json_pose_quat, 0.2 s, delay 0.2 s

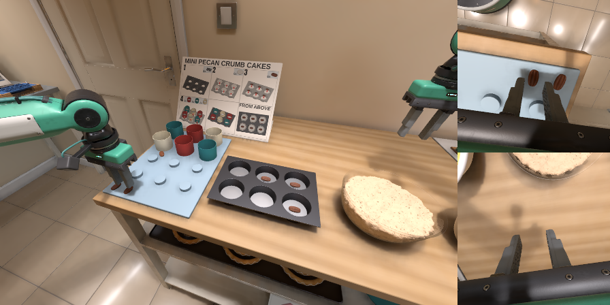R 520 -483 1014, 0 0 -100, 32 95 0, 36. L 486 280 889, 0 0 -100, 33 94 0, 27. Base. Head -1 38. Camera 140 -3 1255, 79 -2 -62, -2 -100 0
{"right": {"position": [0.520, -0.483, 1.014], "rotation": [0.002, 0.163, 0.987, -0.001], "gripper": 0.036}, "left": {"position": [0.486, 0.280, 0.889], "rotation": [0.001, -0.167, -0.986, -0.002], "gripper": 0.027}, "base": [0.000, 0.000, 0.000], "head": [-0.021, 0.662]}

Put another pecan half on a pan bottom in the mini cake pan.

{"left": {"position": [0.486, 0.279, 0.861], "rotation": [0.000, -0.164, -0.987, -0.001]}}
